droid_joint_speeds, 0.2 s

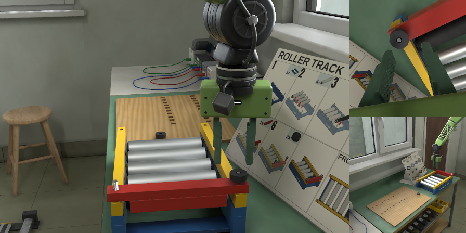R joints 14 44 107 0 28 110, 811 -189 134, 0 0 -100, -82 57 0, 42. Torso joints 699. Base. Camera 428 -699 434, 44 84 -32, 88 -47 -2

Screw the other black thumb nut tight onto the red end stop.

[-0.25, -0.03, 0.02, 0.02, 0.01, -1.07, 0.60, 0.000, 0.000, 0.000, 0.00]
